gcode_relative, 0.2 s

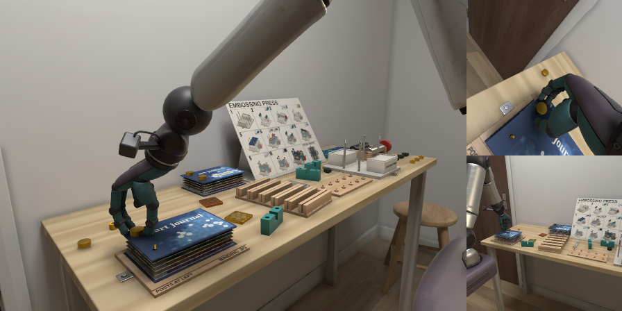R 567 217 64, -1 0 -100, 93 36 -1, 33, tips 13 22 124, 24 71 126, 6 71 125, -10 42 58, -22 41 52. Base. Camera 83 433 298, 71 -67 -21, -69 -72 -3

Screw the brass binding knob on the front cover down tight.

G91 G1 X0.0 Y0.0 Z0.0 A0.0 B0.0 C0.0 S36.4
M100 (thumb) 0.4 1.1 0.2
M100 (index) 0.0 -1.2 0.0
M100 (middle) 1.0 -1.1 0.1
M100 (ring) 0.1 -0.7 3.8
M100 (little) 0.0 -0.2 1.7
